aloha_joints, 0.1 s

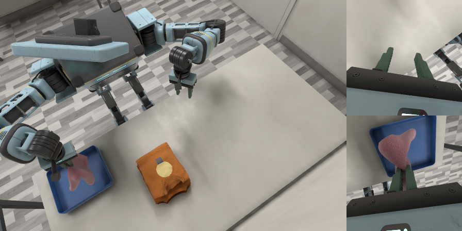R joints 149 57 -94 106 -78 111 49, 477 -337 222, 0 -18 -98, 1 -98 18, 8. L joints 128 56 -69 125 98 -102 13, 442 233 188, 17 -7 -98, -82 -56 -11, 50. Torso joints 306. Base. Camera 866 -23 999, -40 17 -90, 52 85 -7
[2.238, 0.978, -1.209, 2.175, 1.717, -1.772, 0.231, 0.46, 2.607, 0.987, -1.636, 1.852, -1.361, 1.940, 0.850, 0.08, 0.306, 0.000, 0.000, 0.000]

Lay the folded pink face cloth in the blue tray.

[2.238, 0.978, -1.209, 2.175, 1.716, -1.772, 0.230, 0.46, 2.600, 1.029, -1.640, 1.839, -1.402, 1.960, 0.785, 0.04, 0.306, 0.000, 0.000, 0.000]
